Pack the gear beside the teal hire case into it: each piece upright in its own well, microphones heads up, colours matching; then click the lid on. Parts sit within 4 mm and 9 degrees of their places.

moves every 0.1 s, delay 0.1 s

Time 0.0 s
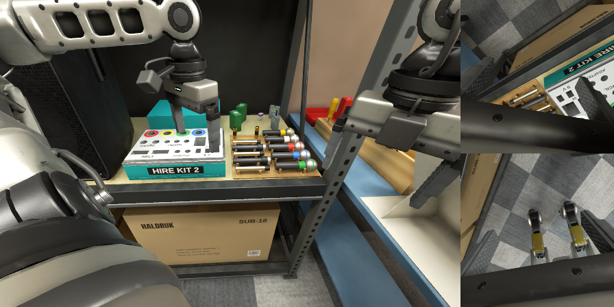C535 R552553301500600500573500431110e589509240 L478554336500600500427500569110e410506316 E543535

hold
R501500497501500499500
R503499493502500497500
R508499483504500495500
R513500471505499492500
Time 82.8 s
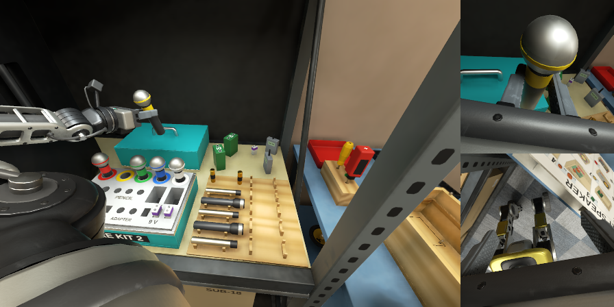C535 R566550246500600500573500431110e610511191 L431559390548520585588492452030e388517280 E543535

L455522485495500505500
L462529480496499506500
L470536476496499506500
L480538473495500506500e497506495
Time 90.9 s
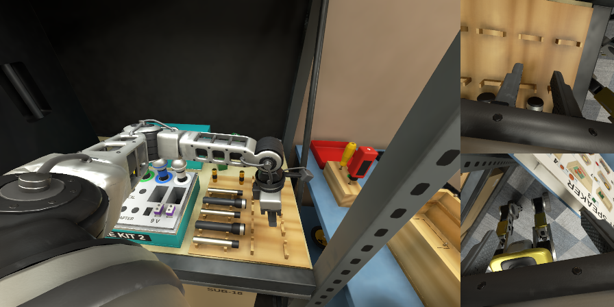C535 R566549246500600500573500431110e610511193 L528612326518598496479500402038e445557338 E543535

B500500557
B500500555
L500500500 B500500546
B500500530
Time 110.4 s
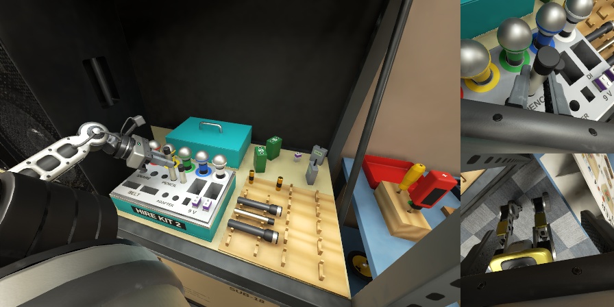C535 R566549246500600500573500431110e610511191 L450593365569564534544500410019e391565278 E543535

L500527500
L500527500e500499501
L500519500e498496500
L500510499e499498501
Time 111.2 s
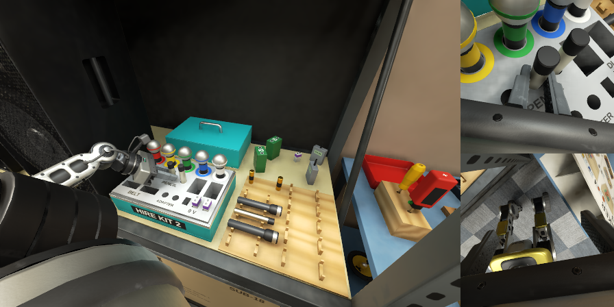C535 R566549246500600500573500431110e610511191 L450607365569564534544500410019e391566278 E543535

L500500500500500500510
L500500500500500500508
L500499500
L498496499
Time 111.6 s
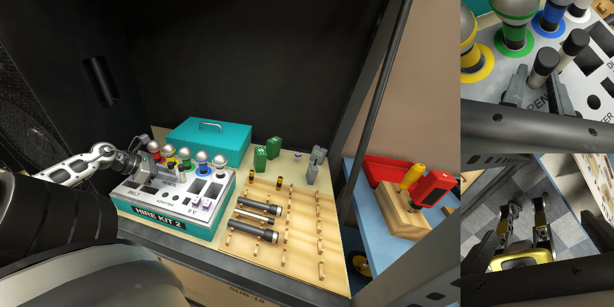C535 R566549246500600500573500431110e610511191 L450607365569564534544500410027e391566278 E543535

L495490497
L491481495
L488473493500500501510
L491468490499503504500e495487495
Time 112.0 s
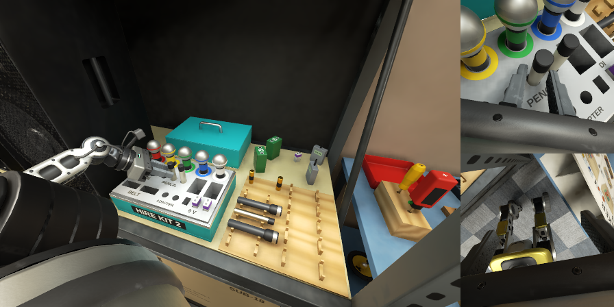C535 R566549246500600500573500431110e610511191 L446599363569564534544501410037e389562275 E543535

L499465487498506508500e495484502
L516471485498508511500
L531479483498510514500
L539488483498510515500
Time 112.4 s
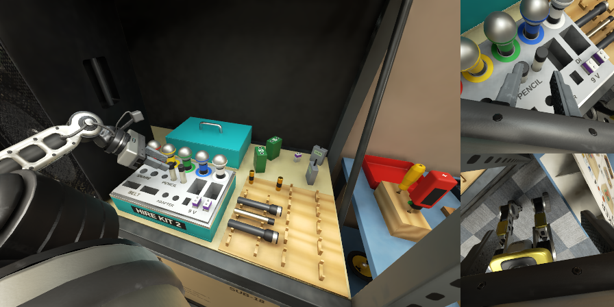C535 R566549246500600500573500431110e610511191 L452586356560576524532505406037e387554279 E543535

L542495483498510515500e503481535
L543501483499510515500e508483541
L542505484499510515500e512483545
L541509485499510515500
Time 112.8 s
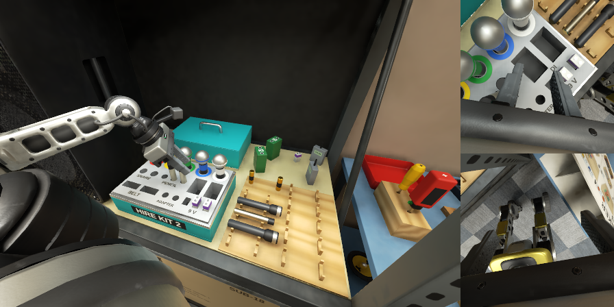C535 R566549246500600500573500431110e610511191 L471586349544589515516508402037e390545297 E543535

L539512486499509515500
L538514486500509515500
L536515487500509515500
L535517488500509515500
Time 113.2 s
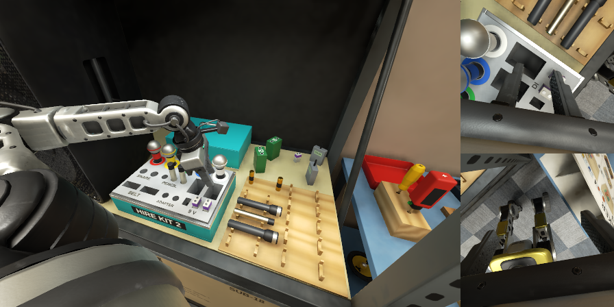C535 R566550246500600500573500431110e610511191 L488593343523597510500510400037e405537320 E543535

L534519488500508516500
L533519489501508516500
L532519490501508516500
L530520492500508516500
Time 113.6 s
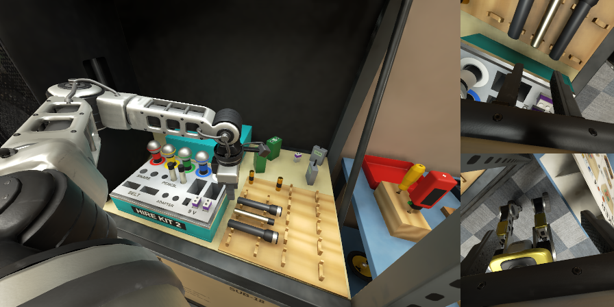C535 R566550246500600500573500431110e610511191 L503601338499600509485509401037e432534338 E543535

L530520493500508516500e568498517
L530519494501507516500
L530518495501507515500
L529516496500507514500
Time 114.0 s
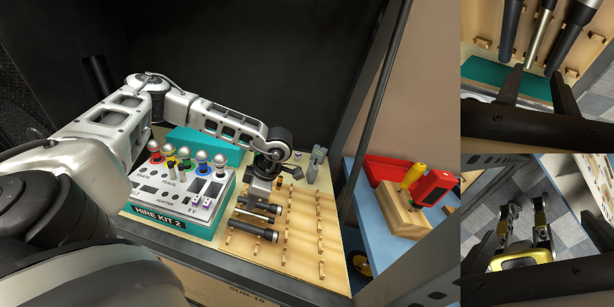C535 R566548246500600500573500431110e609511191 L516609335476596511473504404037e462533343 E543535

L525513498501506513500
L518508500501504510500
L511504501500503506500
L505502500
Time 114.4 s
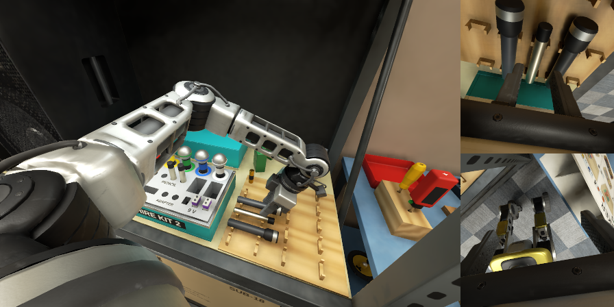C535 R566548246500600500573500431110e609511191 L524613335462591513466499406037e479536340 E543535

L501501500
hold
hold
L496510502
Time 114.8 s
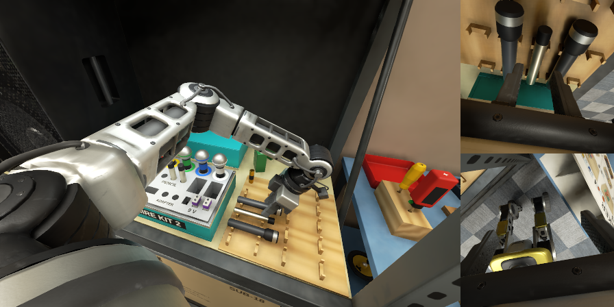C535 R566548246500600500573500431110e610511191 L524613335462591513465499406037e480536340 E543535

L492521504501500499500
L489527504
L488527504
L491522504
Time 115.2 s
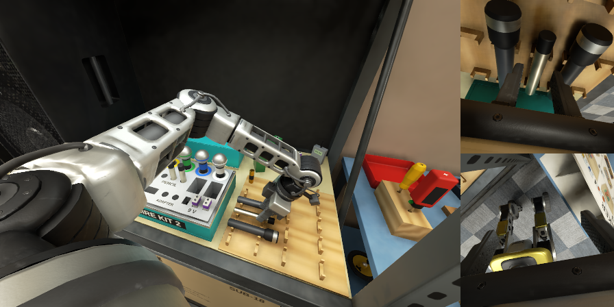C535 R566548246500600500573500431110e610511191 L521622336462591514465500406037e478540340 E543535

L494514502
L497506500
hold
hold
